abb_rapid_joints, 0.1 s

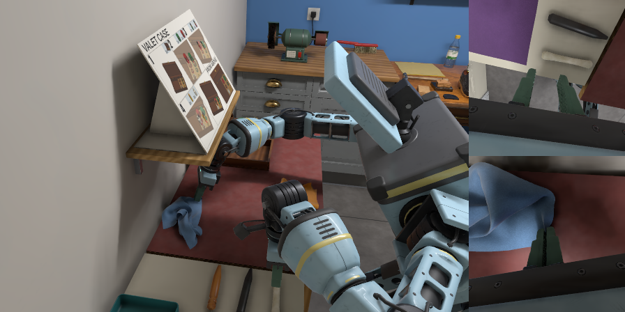R joints 119 16 -87 63 -105 72 -148, 706 -92 16, 32 11 -94, 28 -96 -2, 2. L joints 140 68 -87 122 105 -103 55, 418 322 151, 0 1 -100, 0 -100 -1, 34. Torso joints 308. Base. Camera 429 918 818, 13 -84 -52, -99 -16 2
T_ROB_R: MoveAbsJ [118.6,16.5,-86.6,63.2,-104.7,72.2,-148.0], vmax, fine, tool0;
T_ROB_R: g_MoveTo 2.4;
T_ROB_L: MoveAbsJ [139.7,68.1,-86.7,121.7,105.0,-102.8,55.4], vmax, fine, tool0;
T_ROB_L: g_MoveTo 34.4;
Set_torso [307.8];
Set_base [0.0,0.0,0.0];

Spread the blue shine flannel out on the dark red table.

T_ROB_R: MoveAbsJ [118.5,19.0,-87.7,69.3,-107.9,70.4,-143.7], vmax, fine, tool0;
T_ROB_R: g_MoveTo 0.3;
T_ROB_L: MoveAbsJ [139.4,68.4,-85.9,122.7,105.0,-101.0,54.1], vmax, fine, tool0;
T_ROB_L: g_MoveTo 50.4;
Set_base [-0.3,0.0,0.0];
